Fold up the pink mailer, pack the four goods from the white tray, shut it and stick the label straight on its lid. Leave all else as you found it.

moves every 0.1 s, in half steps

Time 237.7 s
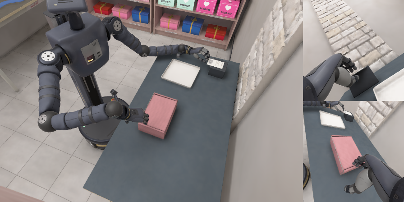C554 R483706376489599511594507534072t515503624i521590626m504591625r487591622l472592608e391678355 L607726519570543443466590527015t515468624i521438625m504438625r487437622l472435609e490724542

L526500488
L526500488
L515500494
hold
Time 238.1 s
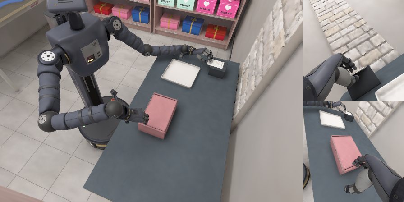C554 R484706376489599511594507534072t515503624i521590626m504591625r487591622l472592608e391678355 L612726517570544443466590527015t515468624i521438625m504438625r487437622l472435609e495721540

hold
hold
hold
hold
L501500502
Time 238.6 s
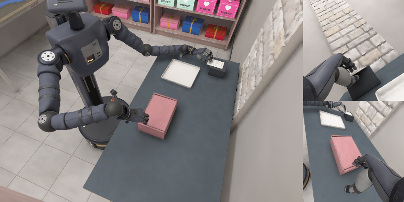C554 R483706376489599511594507534072t515503624i521590626m504591625r487591622l472592608e391678355 L612726517570544444466590527015t515468624i521438625m504438625r487437622l472435609e495721540

hold
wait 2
Lt500494500i500504500m500505500r500505500l500505500
hold
Li500505500m500505500r500505500l500506500
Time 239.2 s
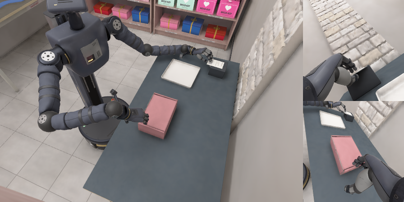C554 R483706376489599511594507534072t515503624i521590626m504591625r487591622l472592608e391678355 L612726517570544444466590527008t515465625i521440625m504441625r487441622l472439609e495720540

Lt500495500i500505500m500505500r500506500l500506500
Lt500495500i500505500m500505500r500505500l500506500
Lt500495500i500505500m500505500r500506500l500505500
Lt500498500i500504500m500501500l500504500
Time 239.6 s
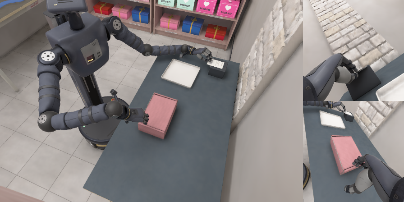C554 R483706376489599511594507534072t515503624i521590626m504591625r487591622l472592608e391678355 L612726517570544444466590527000t515461625i521445626m504446626r487447622l472446610e495720540

Lt500493498i500502499m500501499r500504500
L500502500t501487495i499504498m500503498r501502499
Lt502484494i499506497m500504498r501503499
Li499507497m500504498r501504498
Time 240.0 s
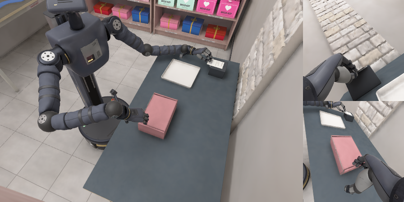C554 R483706376489599511594507534072t515503624i521590626m504591625r487591622l472592608e391678355 L612726517570544444466590527000t515459624i521446626m504446626r487448623l472448610e495720540

Li500509497m500506498l501501500
Le498498514
Le496496522
L496498501t501486495i499508497
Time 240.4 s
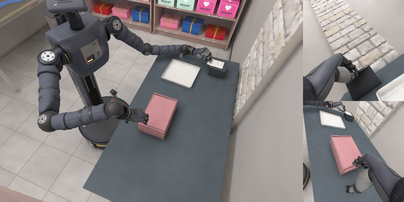C554 R483706376489599511594507534072t515503624i521590626m504591625r487591622l472592608e391678355 L612726517570543444466590527000t515458624i521446626m503446626r487448622l473449610e495720543

L487482507
L478468511
L472458515
L475446513
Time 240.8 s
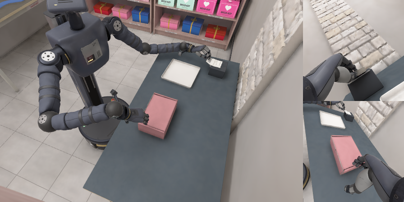C554 R484706376489599511594507534072t515503624i521590626m504591625r487591622l472592608e391678355 L609721519570544444466590528000t515457624i521446626m503447626r488451621l473449610e490722547

L482422503
L478414484
L457432457499500498500e467508533
L438460434496500498500e453522524
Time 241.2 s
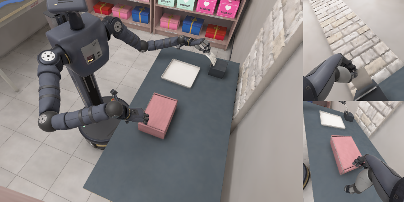C554 R484706376489599511594507534072t515503624i521590626m504591625r487591622l472592608e391678355 L602704516570544444466590527000t515457624i521446626m503447626r488452621l473449610e485723555

L431484422496500498500e449528512
L430496417496500498500e451526508
L430500417496498498500e455518513
L431500419496498498500e467502526
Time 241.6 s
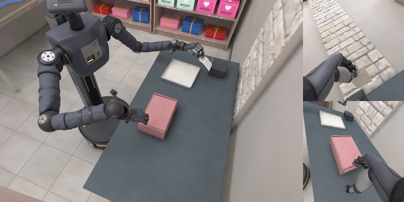C554 R483706376489599511594507534072t515503624i521590626m504591625r487591622l472592608e391678355 L587702498571541443467591525000t515457624i521446626m503447626r488452621l473449610e475727558

L431496419495500496500e494462566
L431496419e529418595
L431504422497500500500e541422567
L430500420496500498500t502488495m501505496e530464518
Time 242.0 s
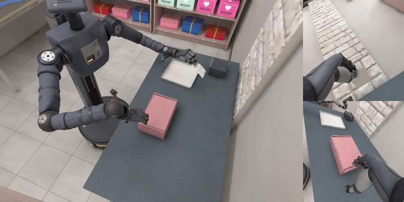C554 R483706376489599511594507534072t515503624i521590626m504591625r487591622l472592608e391678355 L571702480572538442468592522000t515457624i521446626m503447626r488452621l473449610e478714574

L429500418496498498500
L430498417496498498500
L430498417
L430498420496500498500
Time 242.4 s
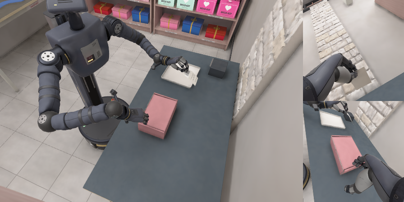C554 R483706376489599511594507534072t515503624i521590626m504591625r487591622l472592608e391678355 L556702462573536443469593519000t515457624i521446626m504447625r488452621l473449610e482717568

L430498420496498498500
L430498417496498498500e486552426
L429498415e480552421
L429500418496500498500
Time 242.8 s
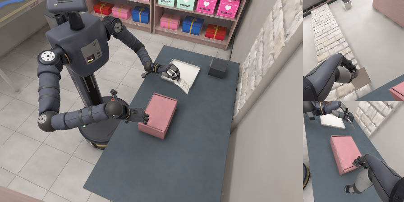C554 R483706376489599511594507534072t515503624i521590626m504591625r487591622l472592608e391678355 L541702444575534443470594516000t515457624i521446626m504447625r488452621l473449610e479728552

L429500418
L430500417496500498500
L430498417t501489496i499509496m501505498
L429500418496500498500
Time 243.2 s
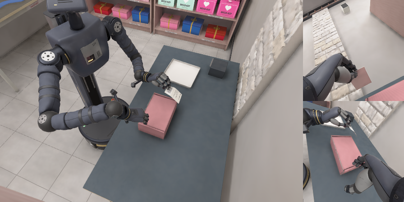C554 R483706376489599511594507534072t515503624i521590626m504591625r487591622l472592608e391678355 L525701425575531442471595513000t515457624i521446626m504447625r488452621l473449610e473736533

L429500418496498498500
L434508422e482506424
L446530435497500500500e499498447
L463544453e494500467
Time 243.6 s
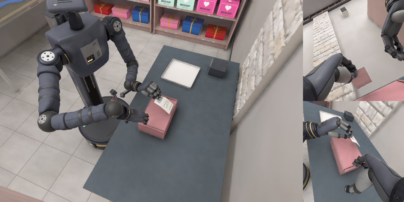C554 R483706376489599511594507534072t515503624i521590626m504591625r487591622l472592608e391678355 L511704409577529443472595511000t515457624i520446625m505447625r488452621l473449610e468738517

L482530476
hold
hold
hold
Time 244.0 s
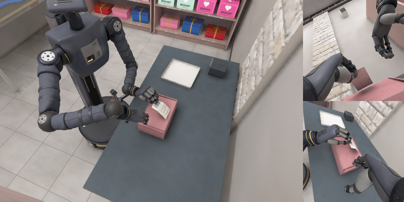C554 R483706376489599511594507534072t515503624i521590626m504591625r487591622l472592608e391678355 L509708405576528442472596510000t515457624i520446625m505447625r488452621l473449610e467739515

hold
hold
hold
hold
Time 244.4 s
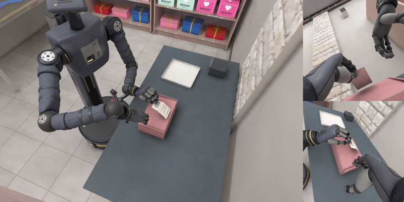C554 R483706376489599511594507534072t515503624i521590626m504591625r487591622l472592608e391678355 L509708405576529442472595510000t515457624i520446625m505447625r488452621l473449610e467739515

L495516504501500502500
L491532504503500508500
L489536505507500517500
L491530504510500525500
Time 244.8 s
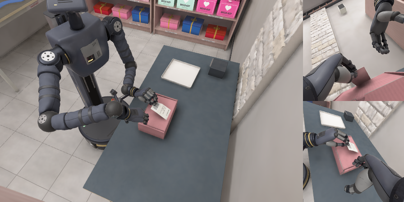C554 R483706376489599511594507534072t515503624i521590626m504591625r487591622l472592608e391678355 L507714406574535443466593513000t515457624i520446625m505447625r488452621l473449610e464740516

L494522502513498528500e493502493
L498518501514498529500e512496489
L502514499512500531500e511496487
L502510499511500529500e511494485
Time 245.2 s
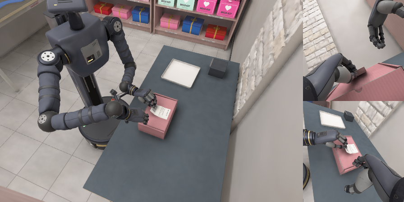C554 R483706376489599511594507534072t515503624i521590626m504591625r487591622l472592608e391678355 L507719407565556448447582521000t515457624i520446625m505447625r488452621l473449610e464739514

L500506500507500517500e510496490
hold
L500502500501500502500
hold
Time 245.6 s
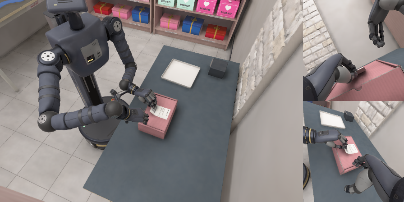C554 R483706376489599511594507534072t515503624i521590626m504591625r487591622l472592608e391678355 L506720407560562450440577524000t515457624i520447625m505447625r488451621l473449610e465739513

hold
R543504518500490500500
R586508534500478500500
R605510543498474501500
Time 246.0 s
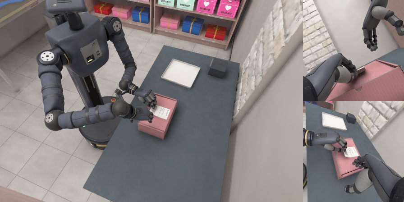C554 R492707379488599510591506541072t515503624i521590626m504591625r487591622l472592608e401678358 L506719407560562450440577524000t515458624i520447625m505447625r488451621l473449610e465739513

R603508544498476501500
R602506542499476498500
R594512538499476498500
R561526530500486500500 Lt502489496i500508497r500503499
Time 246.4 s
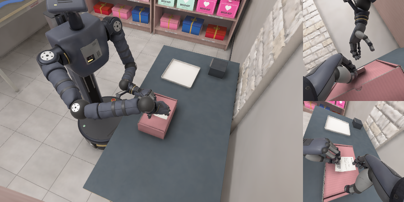C554 R514709388486599507581507558072t515503624i521590626m504591625r487591622l472592608e426675372 L506719407560562450440577524000t515458624i520447625m505447625r488451621l473449610e465739513

R524538520
R502542506
R497538500
R499530498499500498500
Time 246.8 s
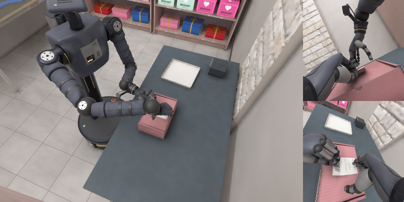C554 R517717391486599507581507559072t515503624i521590626m504591625r487591622l472592608e428678376 L506720407560562450440577524000t515458624i521447625m505447625r487451621l473449610e465739513

R502522499e496504498 Lm499504498r501504498
R500518500
R500514500
R500516500
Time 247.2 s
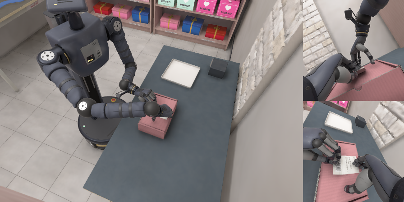C554 R517721391487599507581507559072t515503624i521590626m504590625r487591622l472592608e428679376 L506720407560562450440577524000t515458624i521447625m503447625r487452621l473449610e465739513

R499518498
R499518498
R498514497
R498496497m499502502
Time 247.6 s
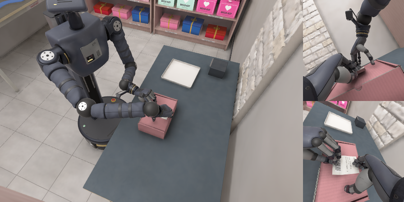C554 R517721391488599507581505559071t515503624i521590626m504589624r487590622l472592608e427680375 L506719407560562450440577524000t515458624i521447625m503447625r488452621l473449610e465739513

R494478499m499502502r500501500
R474474512
R454486521
R462506515
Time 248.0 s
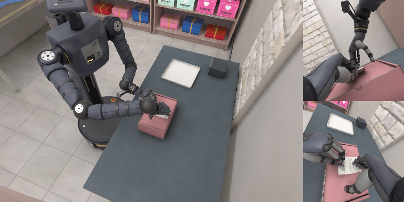C554 R512718393487599507580507559072t515503624i521590626m503591626r487591622l472592608e423680371 L506720407560562450440577524000t515458624i521447625m503447625r488453621l473449610e465739513

R485518506m501499499
R498520501
R500518500
R500516500
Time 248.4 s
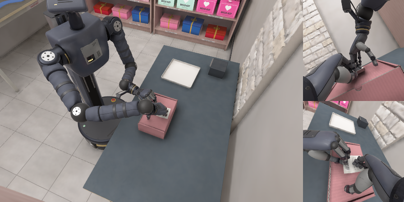C554 R510721394487599507581507559072t515503624i521590626m504590625r487591622l472592608e420683371 L506720407560562450440577524000t515458624i521447625m503447625r488453620l473449610e465739513

R499518498
Rm499501501
hold
Rm499502502
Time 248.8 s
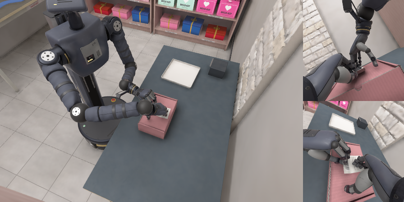C554 R510721394488599508581505559071t515503624i521590626m505589624r487591622l472592608e420683371 L506720407560562450440577524000t515458624i521447625m503447625r488453621l473449610e465739513

Ri500501499
hold
R499516498m499503502
Rm498504502 Lt500491497i500505498m501502499r500502499
Ri500500501 Lt500497499i500502499m500501500r500501500
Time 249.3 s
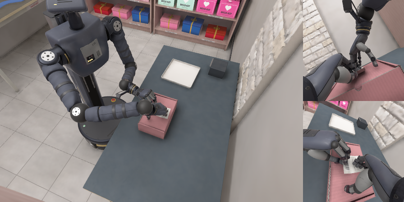C554 R510721394489599508581505559071t515503624i521591625m504589624r487591622l472592608e420684371 L506720407560562450440577524000t515458624i521447625m504447625r488453621l473449610e465739513

Lt500501500i500499500m500499500r500499500l500499500
Rm498505502 Lt500502500i500498500m499498500r500498500l500497500
Ri500499500 Lt500503500i500496500m500496500r500496500l500496500
Rm499506503 Lt500504500i500495500m500495500r500495500l500495500
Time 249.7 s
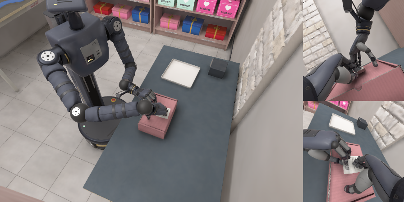C554 R510721394489599508580505559071t515503624i521591626m504589625r487591622l472592608e420684371 L506720407560562450440577524001t515461625i521445625m503445625r487450621l473447609e465739513

Lt500508499i500494500m500494500r500489500l500491500
Lt500508499m500495500
Rm499507502 Lt500507499i500497500r500492501l500493500
R499518498
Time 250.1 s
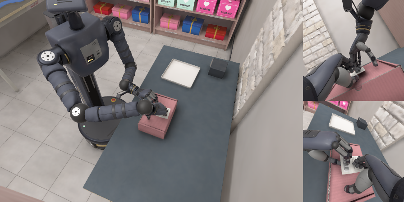C554 R510721394489599508581505559071t515503624i521590626m504588626r487591622l472592608e420684370 L506720407560562450440577524014t515469624i521440625m503439625r487441621l473439609e465739513

Rm498508501 Lt499502500m501500500
hold
Rm498508501
Rm498508501 Lt500499500
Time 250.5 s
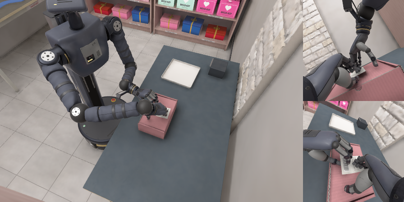C554 R510721394489599508581505559071t515503624i521590626m504589625r487591622l472592608e420684370 L506720407560562450440577524018t515471624i521439625m504438625r487438622l473436609e465739513

Rm498509501
Lt500498500
L500496500t500498500
L498490501
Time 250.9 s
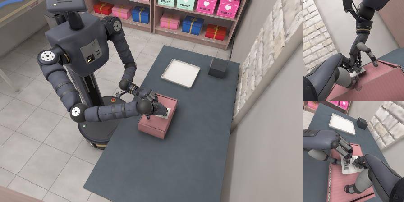C554 R510721394489599508581505559071t515503624i521590626m504589625r487591622l472592608e420684370 L506719407560562450440577524016t515470624i521439625m504438625r487438622l473436609e465739513

L492488503t500498500
Rm498510501 L485486506
L481484508
R500514500 L488488514
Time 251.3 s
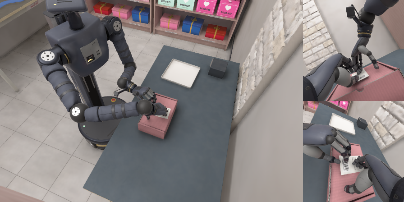C554 R509721394489599507581505559072t515503624i521590626m503591625r487591622l472592608e420684370 L503716408560562449440577524014t515468624i521439625m504438625r487438622l473436609e464739512

R502504499 L504490546502502496500e524498544
R502490499m500509502 L521490584504504492500e540494587
R504480502 L539496598505506486500e545484613
R495474506m501499500 L552502596506506484500
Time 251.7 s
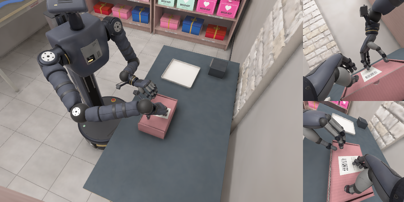C554 R510719394487599507580507559076t515503624i521590626m503599627r487591622l472592608e421682370 L507714423562560449446580527014t515468624i521439625m504438625r487438622l473436609e471738529

R458480518m501493499e467494475 L562504589506506481500
R428490527m501492499 L569506578504506482500
R445498520 L580506566501504484500
R480498507m500497499 L590508556496500488500
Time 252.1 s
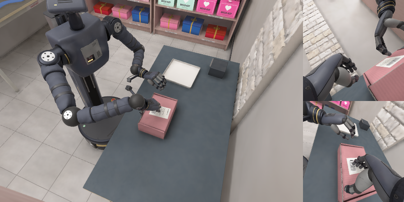C554 R499716398487599506581507559073t515503624i521590626m504592626r487591622l472592608e412683365 L522715441567553448458585532014t515468624i521439625m504438625r487438622l473436609e480727553

L598510550494500492500
L593510544494500492500
L556504526
L517500507
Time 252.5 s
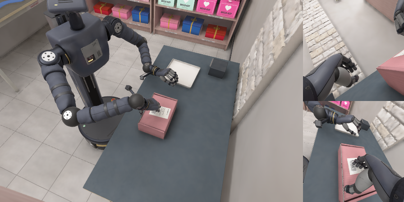C554 R499716398486599507581507559072t515503624i521590626m504590625r487591622l472592608e412683365 L540716449570547446463588529014t515468624i521439625m504438625r487438622l473436609e484719562

hold
hold
hold
hold
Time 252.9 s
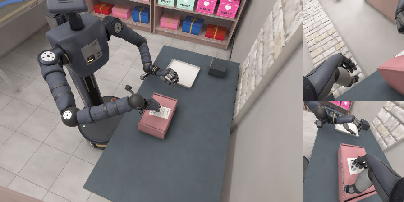C554 R499716398486599507580507559072t515503624i521590626m504590625r487591622l472592608e412683365 L540716449570547446463588528014t515468624i521439625m504438625r487438622l473436609e484719562

L497500500
hold
hold
hold
R500516500 Lt500509500i500491500m500491500r500491500l500491500
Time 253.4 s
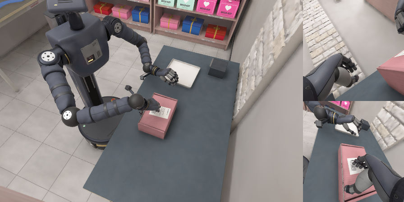C554 R499716398486599507580507559072t515503624i521590626m504590625r487591622l472592608e412683365 L540716449570547446463588528014t515468624i521439625m504438625r487438622l473436609e484720562

R498528501500498500500 Lt500518500i500482500m500484500r500482500l499484500
R498528501 Lm500484500l500484500
R500518500
R500514500
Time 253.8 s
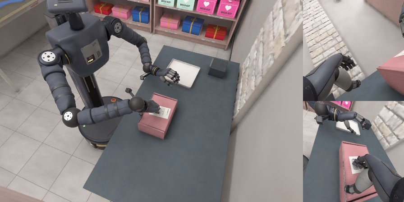C554 R499721398486599507580507560072t515503624i521590626m504590625r487591622l472592608e411685365 L540716449570547446463588528048t515485624i521421625m504422625r487421622l472419610e484720562

R500514500
R499514498
Rm500502501
Rm500503502 L502502499
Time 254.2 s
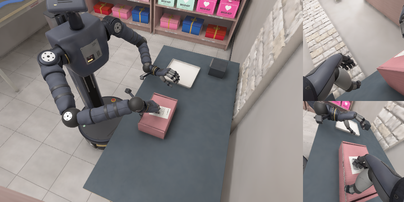C554 R499722398488599507580505560071t515503624i521590626m504589624r488591622l472592608e411686365 L540716450570547446463588528050t515486624i521421625m504421625r487420622l473418610e484720562

hold
hold
Rm500504502
hold
Rm500505502 L503502498
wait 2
Rm499506502
hold
R499508498t500496500i500504500m499511501r500504500l500504499 Lt500504500i500496500m500496500r500496500l500496500
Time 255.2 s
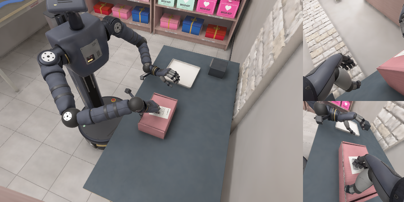C554 R499721398488599507580505560071t515503624i521590626m504589625r487591622l472592608e411686365 L540716449570547446463588528050t515486624i521421625m504421625r487420622l473418610e484720562

R498476494501504504500t500488500i500513500m499521500r500512500l500510495 L503496500t500512500i500488500m500487500r500488500l500488498
R498440487501510504500t500485498m499527498r500512500l500511494 L503492500t500520500i500480500m500480500r500480500l500483495
R498432474501520502500i500509498m500513498r500509500 Lt500522499i500478499m500478500r500480500l500485494
R493448463502528499500i500504499m501500500r500505499 Ll500491495
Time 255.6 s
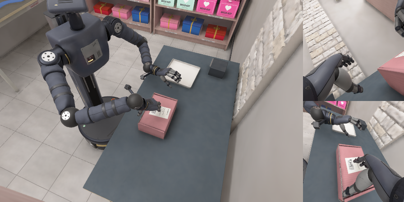C554 R499712395487599509585506553096t515489623i521602626m503613625r487604622l473600604e410681363 L540715449570547447463588528090t515505624i521400625m504401625r487401622l473402605e484719562

R490466455502532496500m501494501 L497498500r500492500l499494497
R490474453503534498500m500495501r500502500e466484480
R493478456503534498500m500497500e467484482
R494476457502532496500
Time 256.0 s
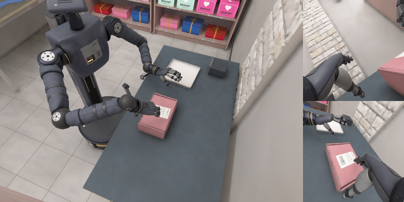C554 R497705385493599514595503530096t515488623i521606624m504607626r487607622l473601604e403678359 L540715449570547446463588528096t515512623i521394624m504394625r487393622l472396603e484719562

R493478456503532498500
R492478454503534498500
R493478456503534498500
R494478460500530497500
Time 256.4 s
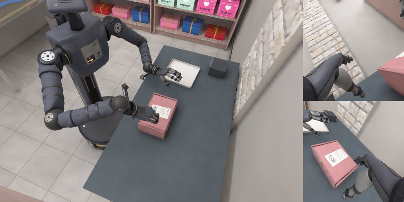C554 R496700376499598517600501505096t515488623i521606624m504606625r487607622l473601604e397676357 L540715449570547446463588528096t515512623i521394624m504394625r487393622l472396602e484719562

R495486476499518498500
R498496494500506500500
hold
hold
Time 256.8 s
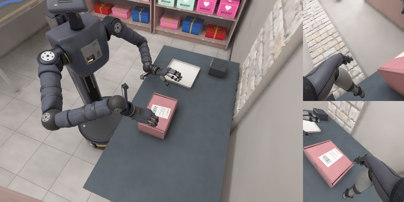C554 R496699373501598517600500497096t515488623i521606624m504606625r487607622l473601604e395675356 L540715449570547446463588528096t515512623i521394624m504394625r487393622l472396602e484719562

R500500500
hold
R500500500 L498498501
hold
hold
